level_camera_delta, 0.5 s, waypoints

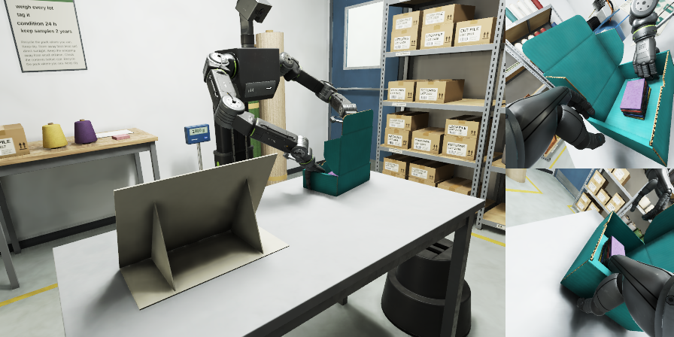R 222 465 1250, -4 100 -3, 78 5 63, 26, tips 12 20 105, 17 58 105, 3 59 105, -10 59 102, -23 61 92. L 428 350 1405, -6 96 -26, -12 25 96, 34, tips 13 -13 105, 18 -60 106, 3 -61 106, -11 -63 102, -23 -62 92. Base. Camera 1281, -2 29 96, 100 5 0

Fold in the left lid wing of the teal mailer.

R499511500499500502511t501500500i501518501m499504502r500500500l500500500 L489431526490497494487t500489499i500506499m500505499r500504500l500500500 B500500500
